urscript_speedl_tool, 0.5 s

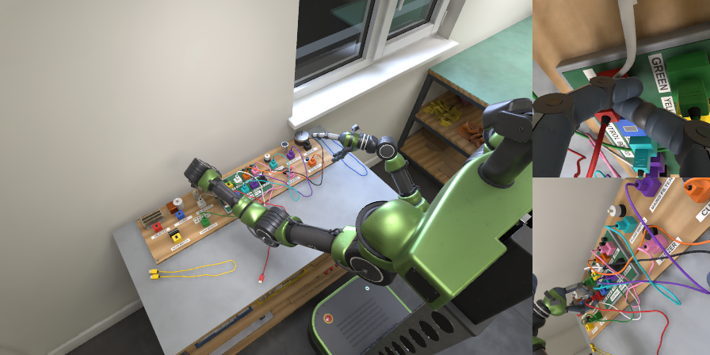R 219 968 891, -69 63 36, 64 76 -11, 126, tips 0 -75 146, 12 74 146, -12 74 146. L -200 1136 774, 31 94 -11, -13 16 98, 0, tips 0 1 139, 12 6 140, -12 -21 148. Base. Camera 1995, -1 79 61, 100 2 0

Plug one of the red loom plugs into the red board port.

speedl(in_tool([0.000, 0.000, 0.001, 0.00, 0.00, 0.00]), a=5) # right
rq_move(0) # right
set_thumb([0.000, 0.000, 0.000]) # right
set_index([0.000, 0.000, 0.000]) # right
set_middle([0.000, 0.000, 0.000]) # right
speedl(in_tool([-0.001, -0.004, -0.017, 0.00, 0.00, 0.00]), a=5) # left
rq_move(255) # left
set_thumb([0.000, 0.054, 0.038]) # left
set_index([0.000, -0.052, 0.025]) # left
set_middle([0.000, -0.048, 0.027]) # left
set_base([0.000, 0.000, 0.000])
